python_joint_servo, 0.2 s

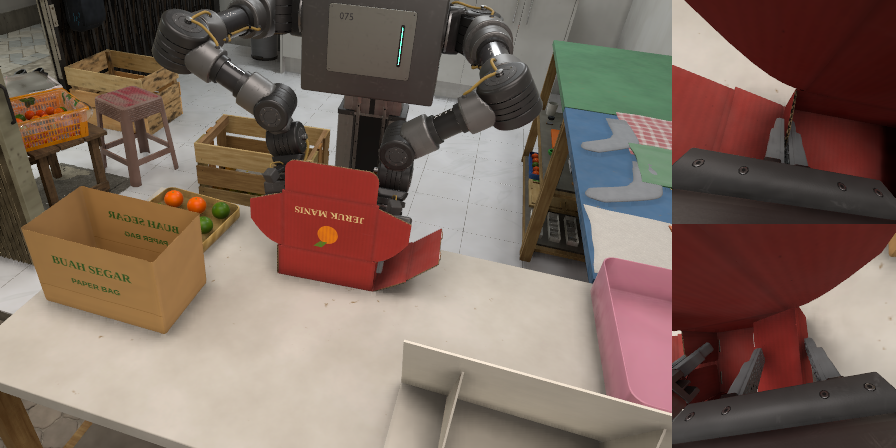R joints 93 18 -118 111 -48 -33 -7, 534 -76 848, 44 23 -87, 10 -97 -21, 56. L joints 90 12 -125 107 -56 -44 -2, 553 115 808, 57 -3 -82, -5 -100 0, 3. Torso joints 719. Base. Camera 1446 168 1533, -81 -14 -57, -21 98 6
right.servo_j([1.620, 0.316, -2.061, 1.942, -0.836, -0.577, -0.130])
right.gripper.move(0.056)
left.servo_j([1.566, 0.217, -2.174, 1.863, -0.970, -0.776, -0.029])
left.gripper.move(0.003)
torso.move(0.719)
base.move(0.000, 0.000, 0.000)

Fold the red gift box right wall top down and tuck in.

right.servo_j([1.612, 0.235, -2.075, 1.886, -0.926, -0.563, -0.030])
right.gripper.move(0.050)
left.servo_j([1.552, 0.216, -2.183, 1.849, -0.950, -0.795, -0.045])
torso.move(0.718)
